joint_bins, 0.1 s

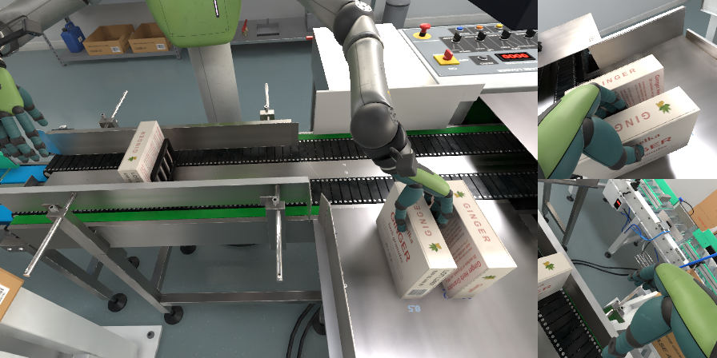R joints 48 62 -36 111 68 -75 15, 537 -297 252, 0 0 -100, 92 39 0, 96, tips 15 -12 123, 21 106 124, 4 106 125, -13 107 122, -28 104 102. L joints 69 33 -69 47 30 -74 112, 755 447 127, 36 -3 -93, -8 -100 0, 41, tips 15 -16 124, 20 -72 125, 4 -72 125, -12 -72 121, -27 -71 110. Camera 1018 170 598, -66 0 -75, 7 100 -6

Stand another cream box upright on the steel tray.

128 128 128 128 128 128 128 255 128 128 128 128 128 128 128 128 128 128 128 128 128 128 128 128 128 128 128 128 128 128 116 128 130 128 128 126 128 128 126 128 128 126 128 128 126 128
